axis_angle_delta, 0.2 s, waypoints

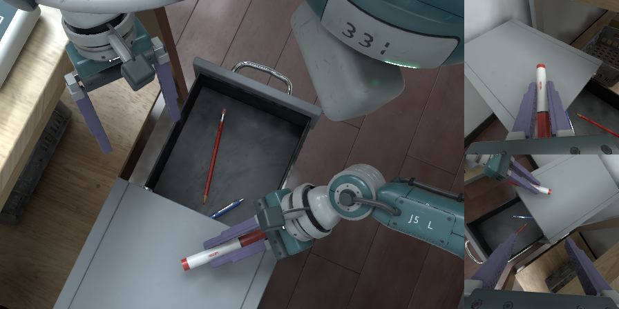R 281 -218 310, 35 27 -90, 78 -62 12, 80. L 379 -76 170, 57 -57 -59, -70 -72 1, 16. Camera 388 -40 965, -18 -9 -98, -40 91 -1

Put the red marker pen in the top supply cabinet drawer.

right position: 0.0 0.0 0.0
left position: -4.5 -1.7 -1.0; rotation: -0.80 -0.30 -0.52 10.6; gripper: 0.0
